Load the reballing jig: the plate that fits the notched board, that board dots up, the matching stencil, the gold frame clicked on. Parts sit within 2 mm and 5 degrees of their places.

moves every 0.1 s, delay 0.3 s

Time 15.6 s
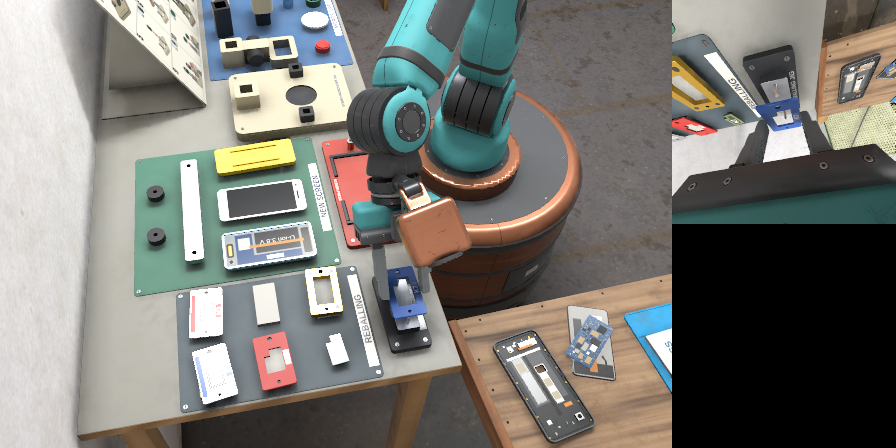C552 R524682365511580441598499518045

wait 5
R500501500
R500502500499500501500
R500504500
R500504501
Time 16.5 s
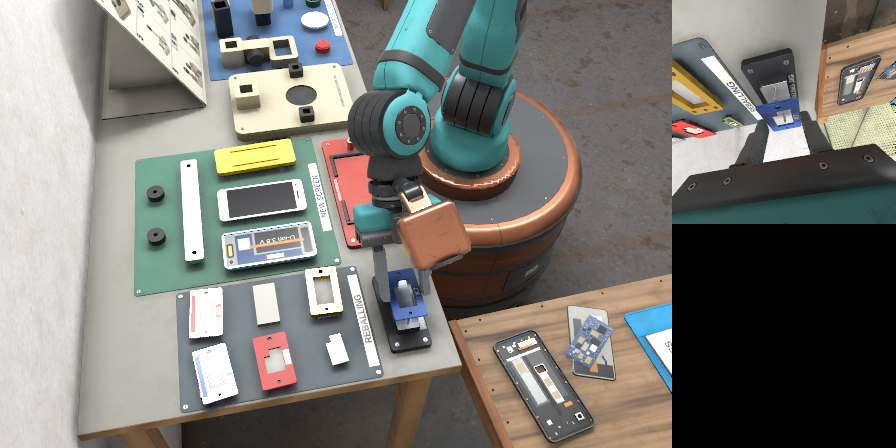C552 R524683365511580441598499518045

R501505501
R501506501
R501508501
R500510501
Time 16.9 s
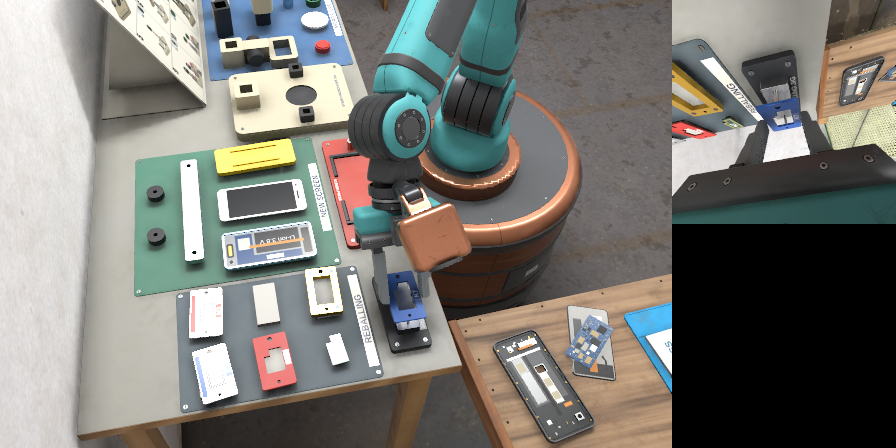C552 R524685364511580440598500518045

R500509501
R500507501
R501504501
hold
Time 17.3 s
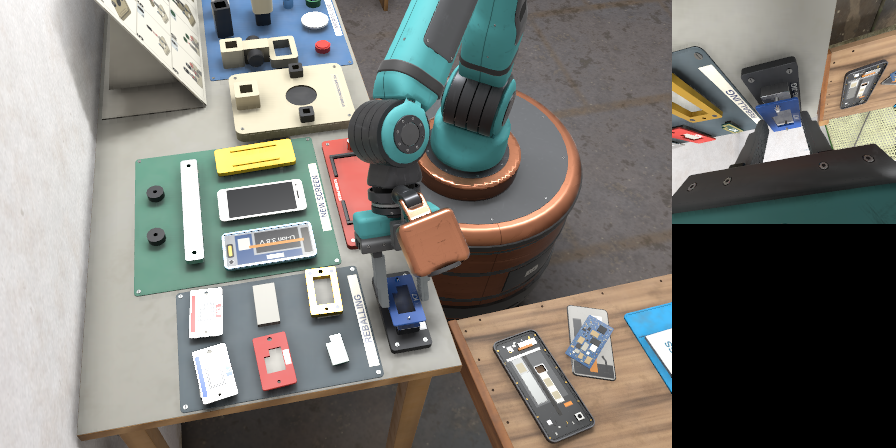C552 R524688365511580440598500518045

hold
hold
R500499501500500500510
hold
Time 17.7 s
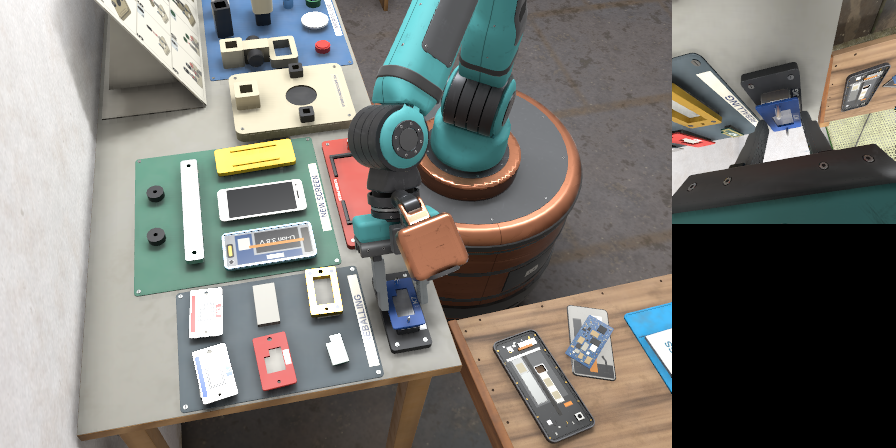C552 R524689365511580440598500518045

hold
R501499500
hold
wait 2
R500493501
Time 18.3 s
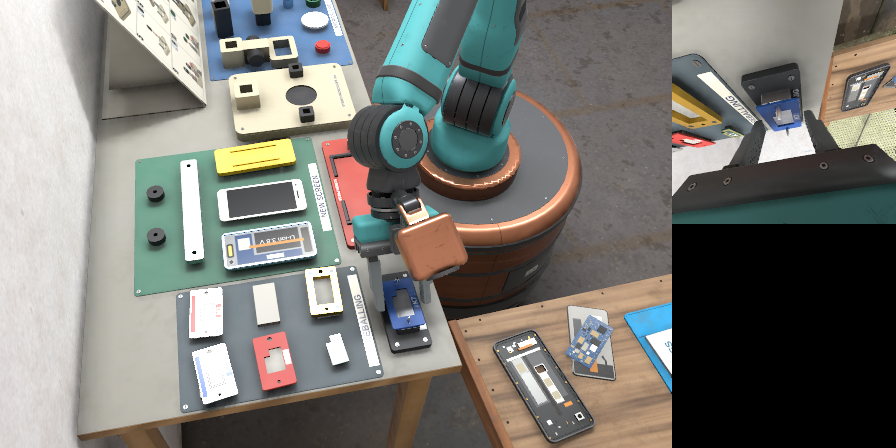C552 R524689365511580441598500518055

R499485501
R495473497
R489465492500499500495
R475471481500497500500
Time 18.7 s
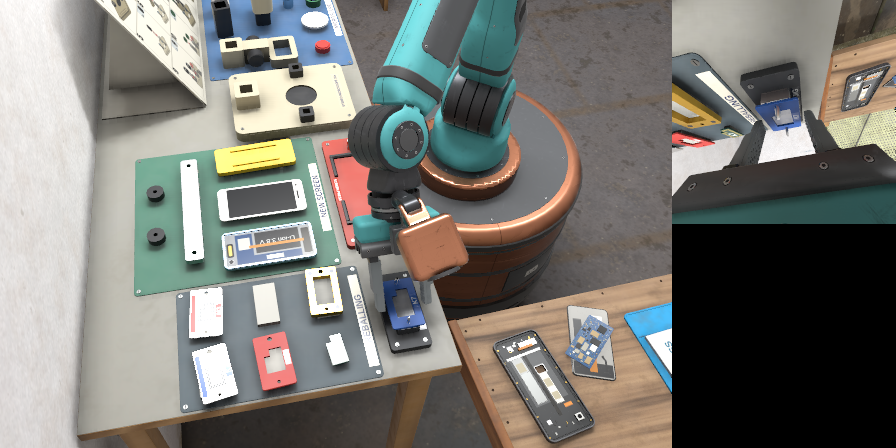C552 R524689364511580441598500518055

R461482471500495500500
R451494465500494500495
R448502463499494500500
R456508469499495500495
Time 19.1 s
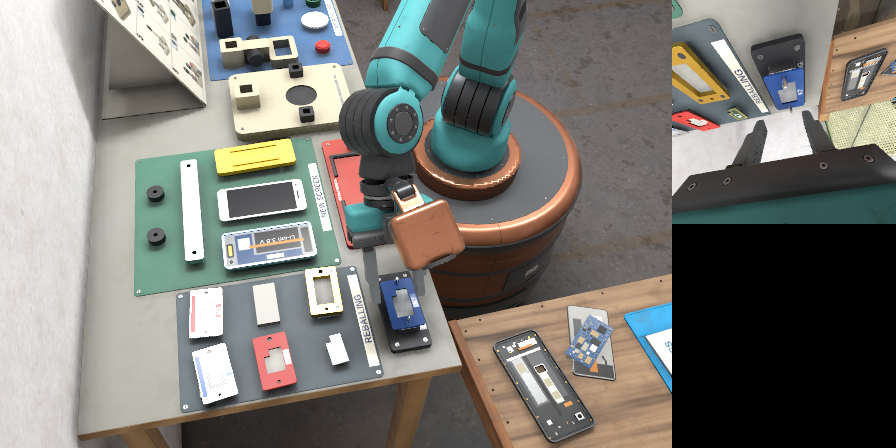C552 R520680362511580441598500519050

R467514477499496500500
R480517486499497500496
R490515493
R496510497
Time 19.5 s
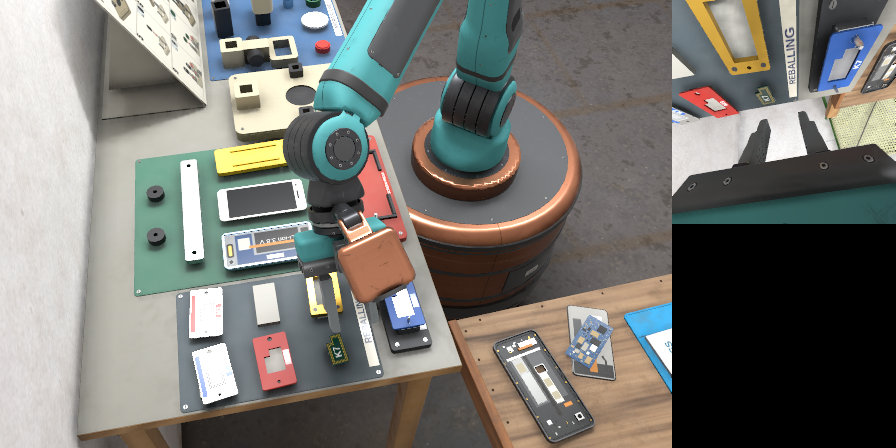C552 R505681351515580441597500525040

hold
R501502500
hold
hold
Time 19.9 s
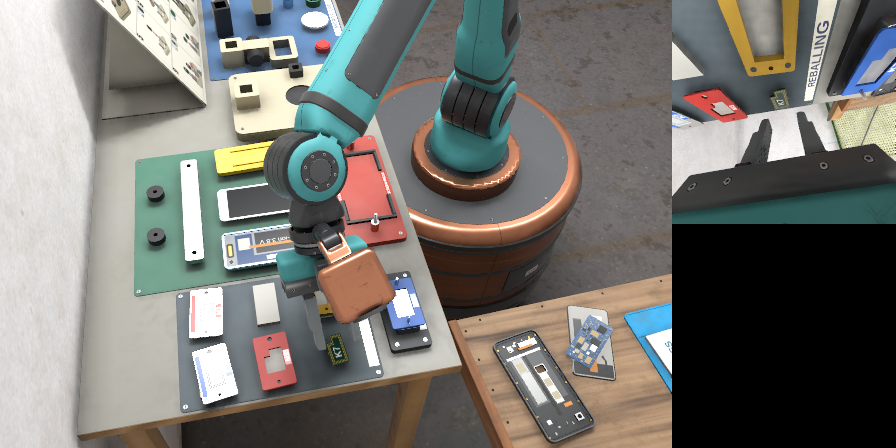C552 R501685348517579441596500527036

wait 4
R501503501
R501508501
R501513501
R500514501500500500495
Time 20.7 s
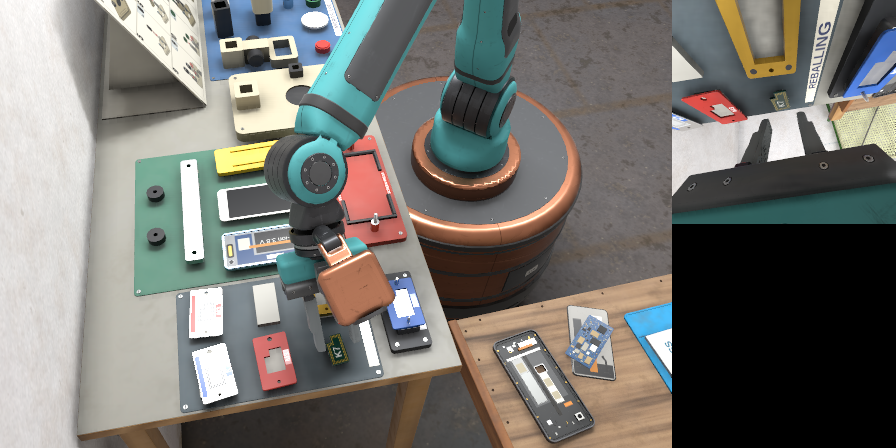C552 R501686348517579441596500527036

R500512501
R500508501
hold
hold
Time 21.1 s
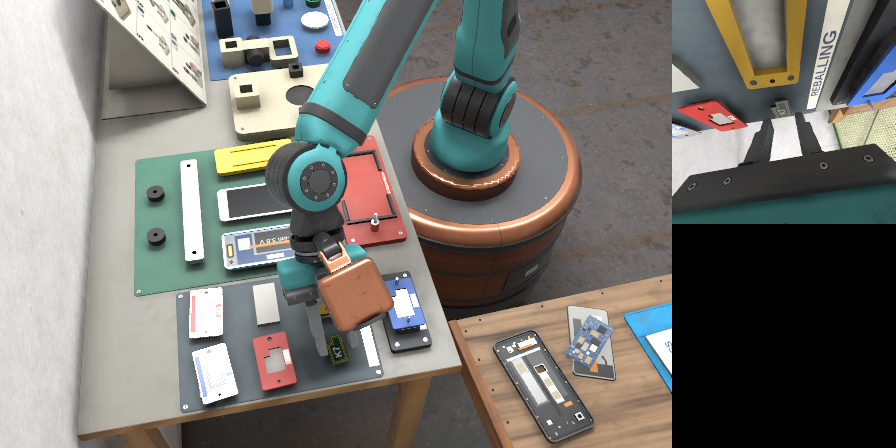C552 R501690348517579441596500527031

hold
hold
R501499500
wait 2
R501499501
hold
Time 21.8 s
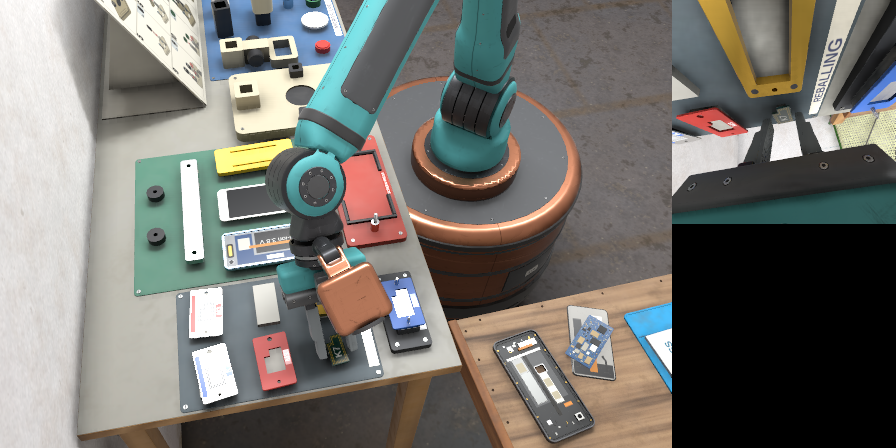C552 R501692348517579441596500527031

hold
R501499501500500500496
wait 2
R501499500500500500496
hold
R501498500500500500496
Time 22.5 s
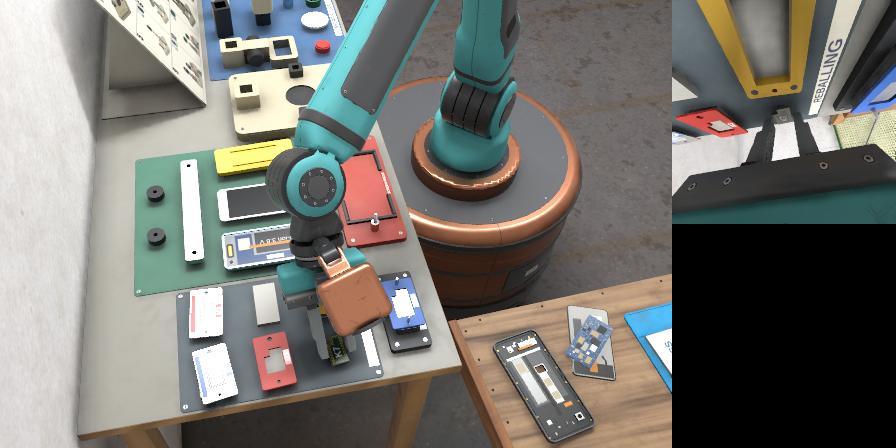C552 R501692348517579441596500527027

hold
hold
R501499501
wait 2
R501493501
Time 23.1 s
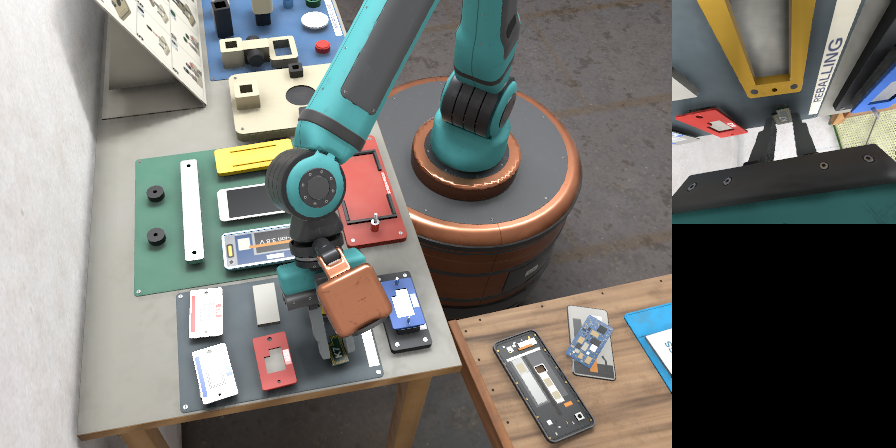C552 R501692348517579441596500527023

R501486501
R503472502
R508462505
R521463515500502501500
R536472525500505500500
R547483533500506500500
